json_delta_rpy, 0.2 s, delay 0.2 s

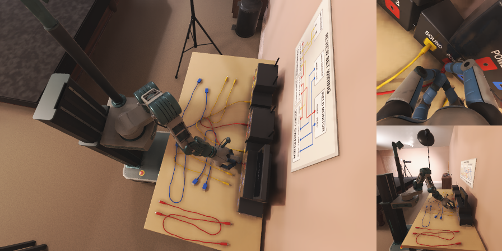R 626 -118 27, 73 -8 -68, -11 -99 0, 0, tips 0 -9 157, 31 0 157, 0 10 156, 8 0 142. Base. Camera 506 -336 1064, -13 36 -92, 99 11 -10

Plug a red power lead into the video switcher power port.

{"arm": {"grip": 0.09, "thumb": {"thumb_x": 0.0, "thumb_y": -21.6, "thumb_z": 6.0}, "middle": {"middle_x": 0.0, "middle_y": 21.3, "middle_z": 8.6}}}
